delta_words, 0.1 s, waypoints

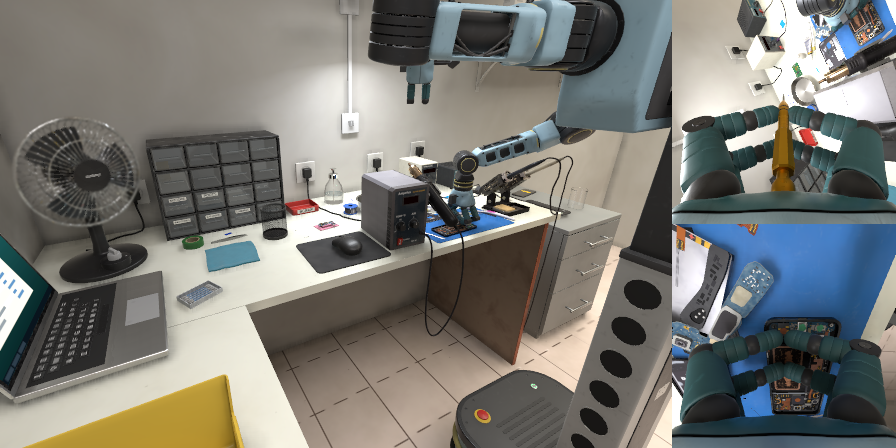R 412 466 1076, 3 100 2, 49 0 -87, 0, tips 19 -9 109, 19 8 109, -19 5 107, -19 -6 107. L 222 44 1000, 13 72 68, -13 70 -71, 4, tips 19 10 109, 19 -11 109, -19 -6 107, -19 6 107. Base. Camera 1214, -1 39 92, 100 2 0

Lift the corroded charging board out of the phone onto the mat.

R right 1 up 1 tipaway 0 close 1t500507495i500490492m500493494r500508494 L right 0 tipaway 0 close 4t500496497i500506495m500504497r500496497 B500500500
